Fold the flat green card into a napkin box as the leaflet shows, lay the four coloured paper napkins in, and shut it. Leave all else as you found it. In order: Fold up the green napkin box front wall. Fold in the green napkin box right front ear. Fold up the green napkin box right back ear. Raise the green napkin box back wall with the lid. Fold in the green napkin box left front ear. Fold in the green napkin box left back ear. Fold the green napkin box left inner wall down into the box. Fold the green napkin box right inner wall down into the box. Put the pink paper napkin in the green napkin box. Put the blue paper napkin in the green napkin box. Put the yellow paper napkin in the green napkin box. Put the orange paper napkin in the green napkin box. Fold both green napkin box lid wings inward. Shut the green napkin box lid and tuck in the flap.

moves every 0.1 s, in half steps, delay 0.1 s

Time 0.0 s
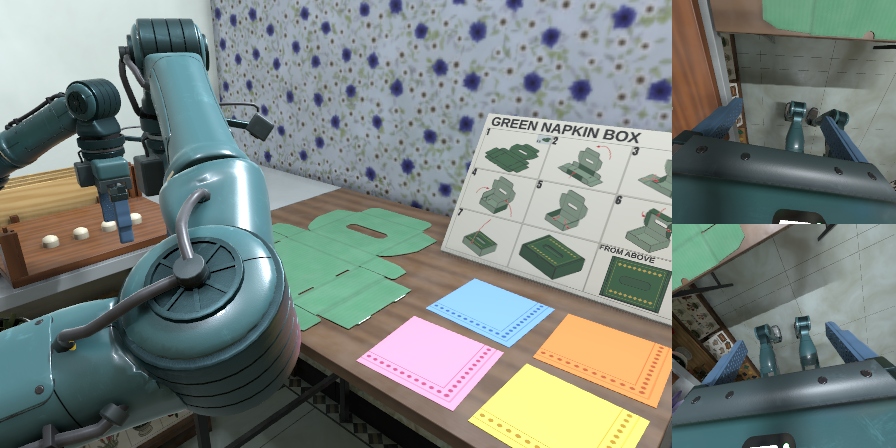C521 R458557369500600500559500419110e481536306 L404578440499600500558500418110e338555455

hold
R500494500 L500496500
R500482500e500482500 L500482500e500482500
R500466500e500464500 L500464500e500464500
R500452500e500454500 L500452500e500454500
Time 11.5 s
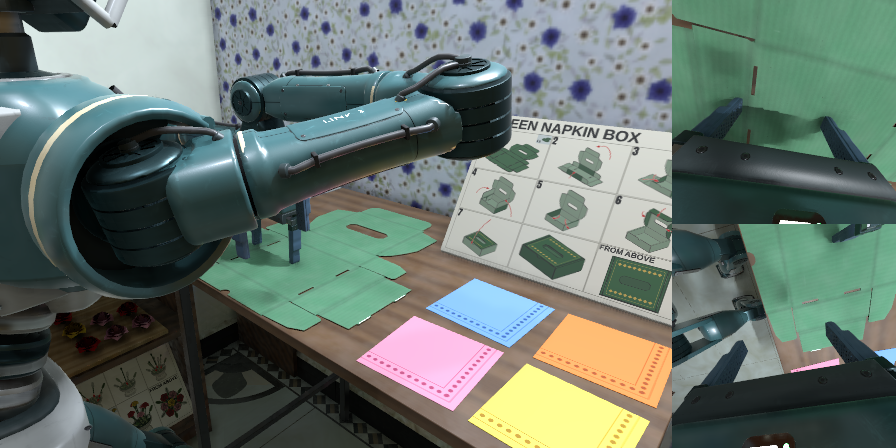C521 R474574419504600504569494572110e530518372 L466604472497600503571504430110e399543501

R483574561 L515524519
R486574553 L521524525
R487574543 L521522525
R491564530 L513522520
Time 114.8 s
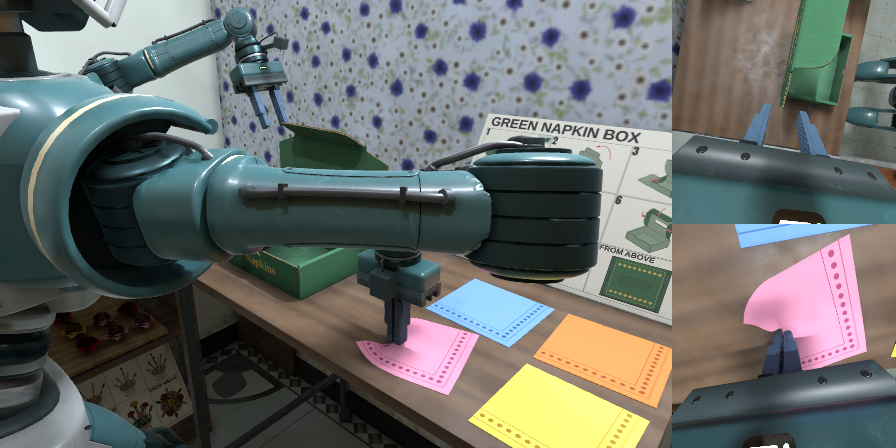C521 R520603398502600499574498433002e532529327 L466545505531590469429500429037e381521505

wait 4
R499476498
R500444500499502503500
R501416502
R499402503500500500500e493466492
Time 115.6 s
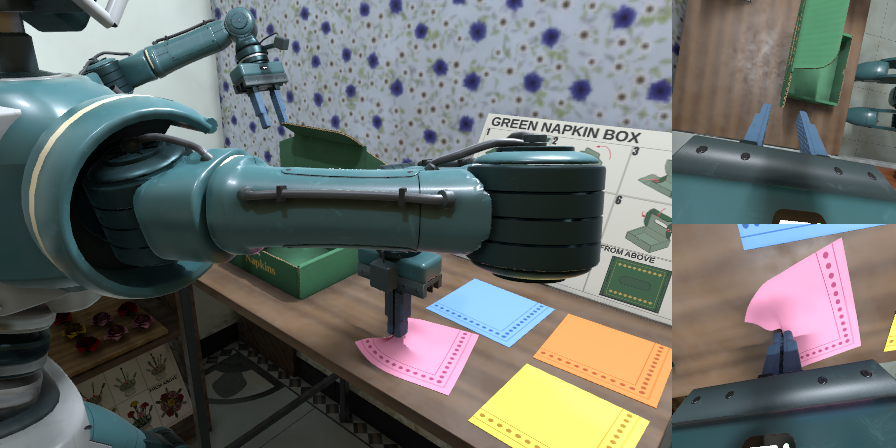C521 R520598397501600499573498432002e531528326 L467545505531590469429500429037e381521505

R496398514501500497500
R488404529503500496500
R479418550506502494500
R471434568508502493500
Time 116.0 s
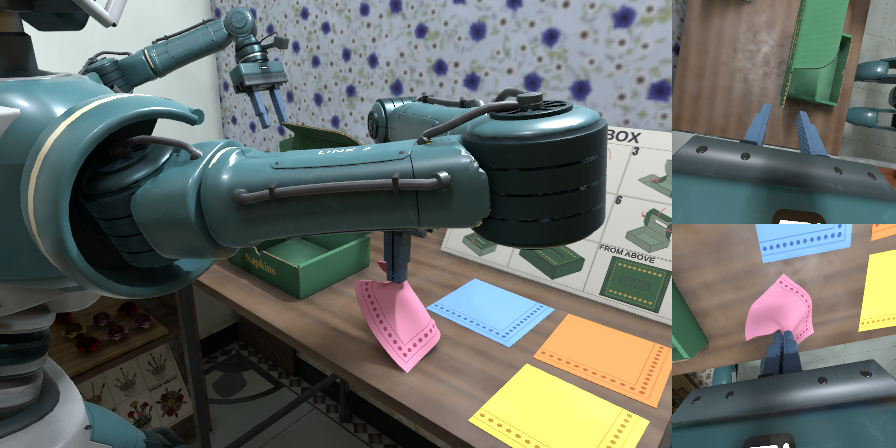C521 R518577400503600500574498432002e531520326 L467545505531590469429500429037e381521505

R464448581510502493500e505454577
R462454589511502492500e499452582
R462458589511502492500e494458585
R460462590511502492500e489462585
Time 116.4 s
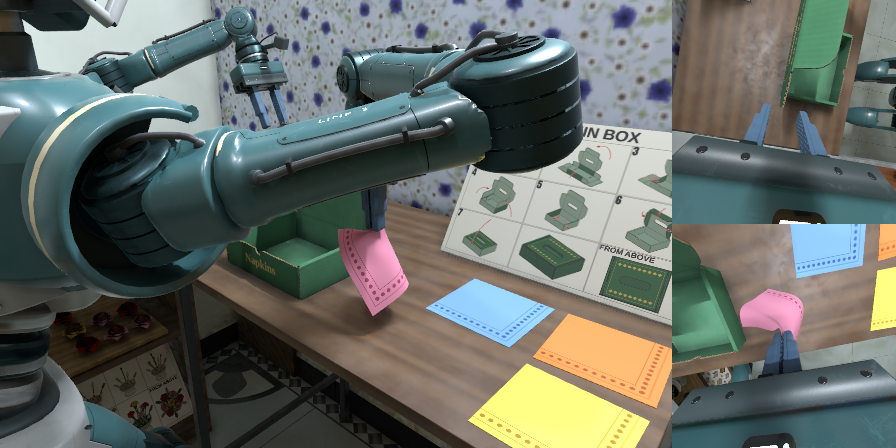C521 R511564416509599507572499431002e532511342 L466545505531590469429500429037e381521505

R455470588511502492500e484466588
R447478588509500495500e479470591
R441490584505500497500
R438504579
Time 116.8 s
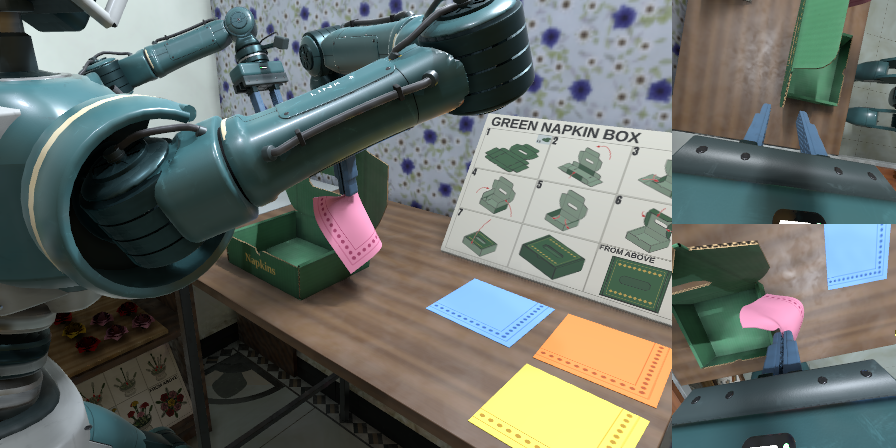C521 R501558435514598513571499430002e528503361 L467545505531590469429500429037e381521505

R444530564
R459556547
R476574527e492524541
R484580516e497528529
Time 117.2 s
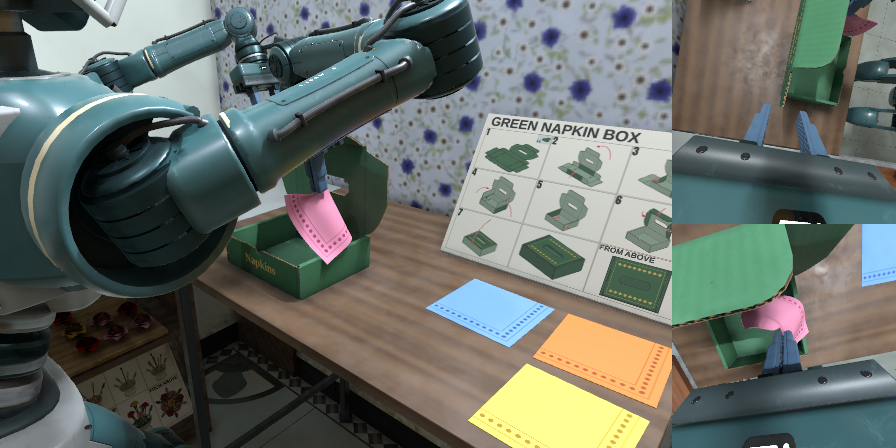C521 R490563449515598514571499430002e523504379 L466545505531590469429500429037e381521505

R479578520e494532535
R469574531
R460566540
R457560542
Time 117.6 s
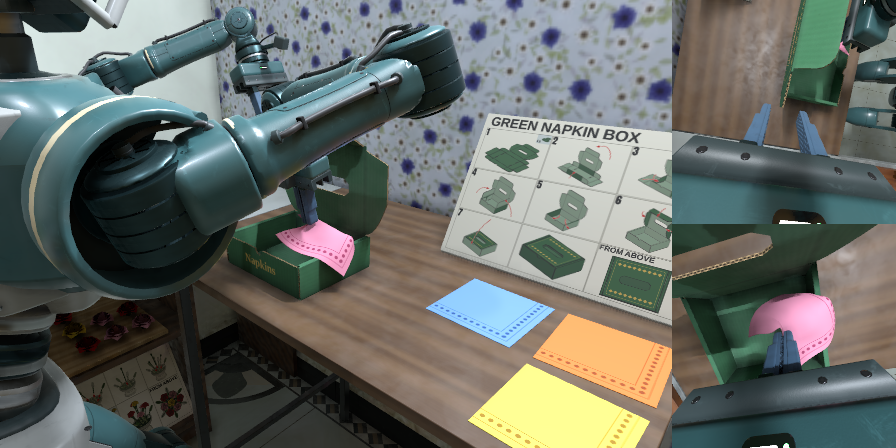C521 R485580454515598514571499430002e521510388 L467545505531590469429500429037e381521505

R455560543
R457558542502498499500
R461552537e466528546
R467544532e470524537
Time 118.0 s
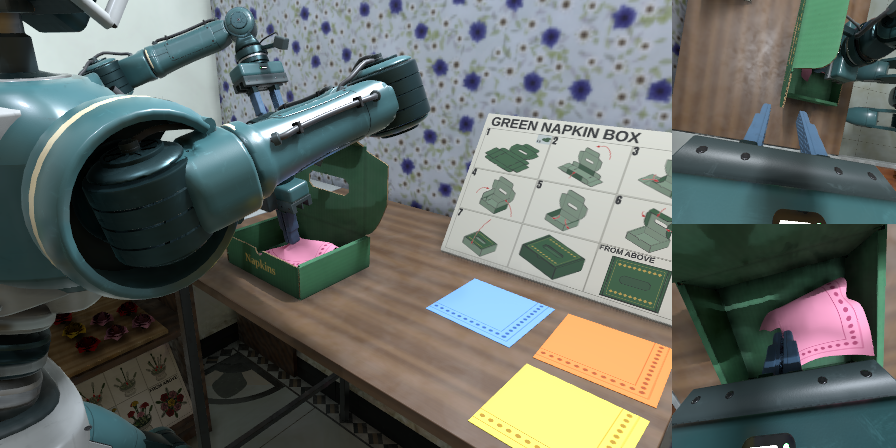C521 R476593464515598514571499430002e514518401 L467545505531590469429500429037e381521505

R481526519e482514521
hold
hold
hold
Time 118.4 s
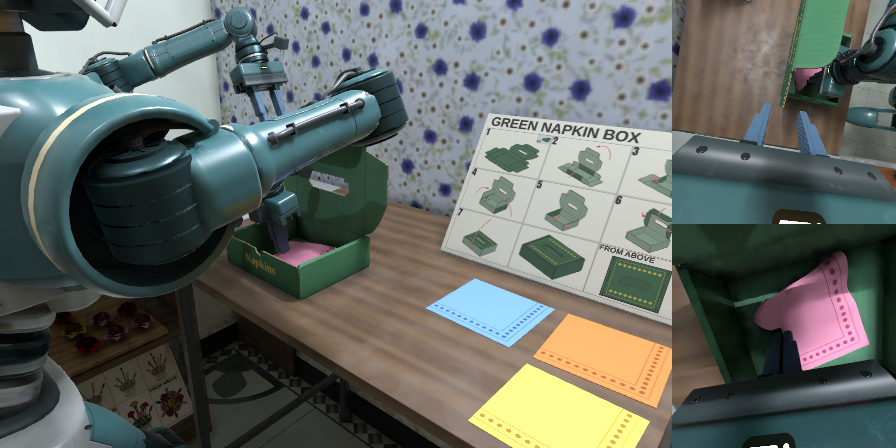C521 R471599468515598515571499430002e509522406 L467545505531590469429500429037e381521505

hold
R500500500500500500528
hold
hold
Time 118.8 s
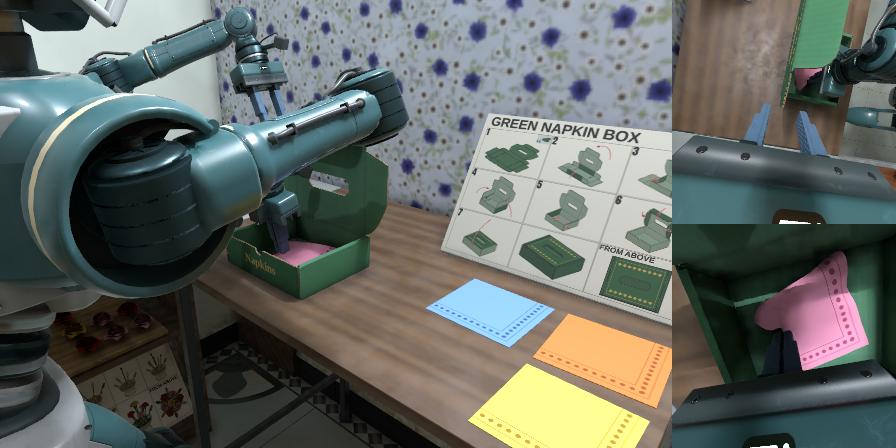C521 R471599468515598515572500430002e509522406 L466545505531590469429500429037e381521505

hold
hold
hold
R500494500500500500530
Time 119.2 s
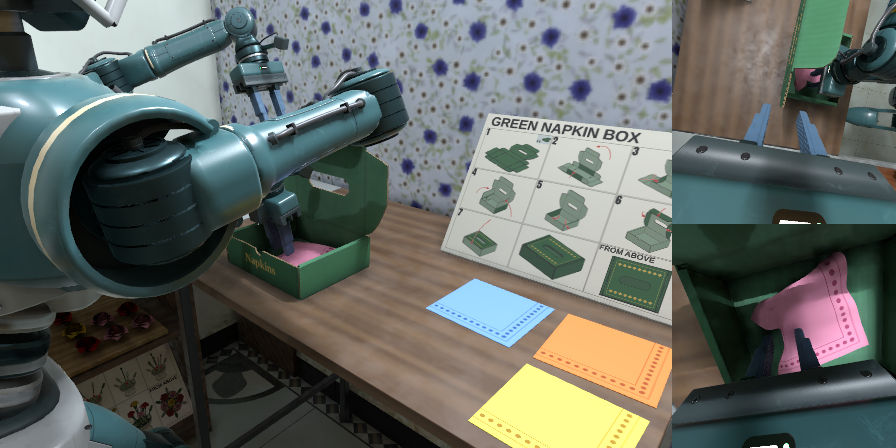C521 R471599468515598515572500430030e509522406 L466545505531590469429500429037e381521505

R503468501
R508438498
R517416493
R527410483
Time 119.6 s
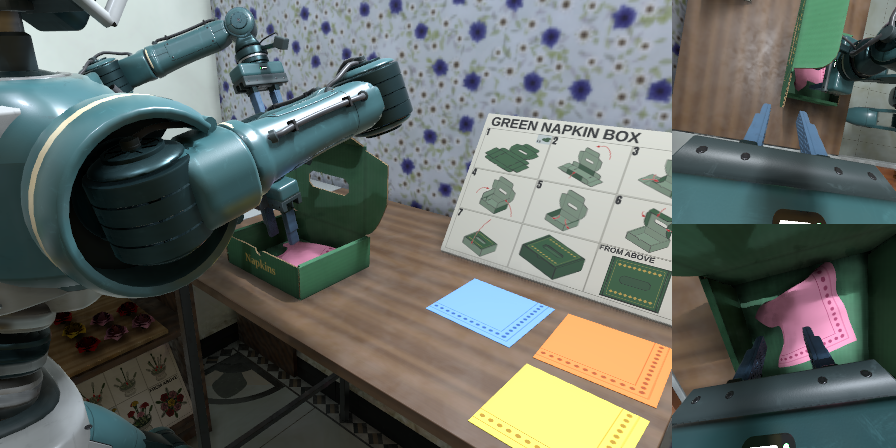C521 R472590467515598515572500430055e510518404 L466545505531590469429500429037e381521505

R544428460e534458445
R559454436e547468427
R568472424e552480415
R572482422e552488406
